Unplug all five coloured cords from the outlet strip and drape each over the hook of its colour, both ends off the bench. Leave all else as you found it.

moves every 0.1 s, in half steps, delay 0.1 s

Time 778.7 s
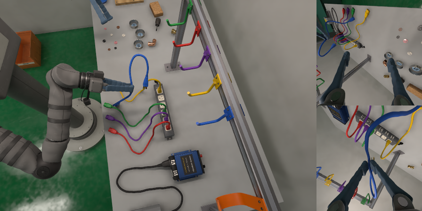C570 R477665328589544507463565566006e399674252 L441671424547571447497561579124e340629505

R526412440458478480500
R526416437461478480500
R526416437461478480500
R528418436461478480500
R528416436461478480500
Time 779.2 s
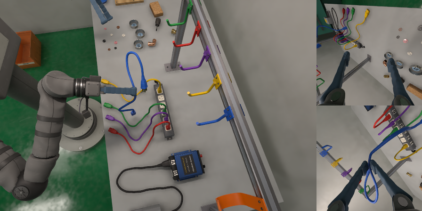C570 R482647316594534510465585539006e398659238 L441671424547571447497561579124e340629505

R530416435461478480500
R532416435461478480500
R540416434460478479500
R549420437461480480500
R561424438464480481500
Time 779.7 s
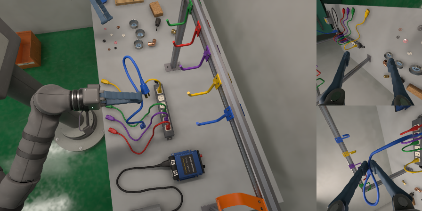C570 R489630303596524516474596508006e391645224 L441671424547571447497562579124e340629505

R573432444465482482500
R584436445468484482500
R595440446468484482500
R604440444469484484500
R608442446469484484500
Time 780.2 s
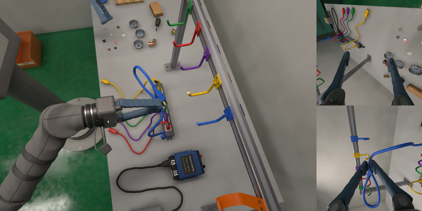C570 R506617292596518524487597481006e389637221 L441671424547571447497561579124e340629505

R607446452472484484500
R606460466477488488500
R603474481485492491500
R598488498
R590500509496500498500
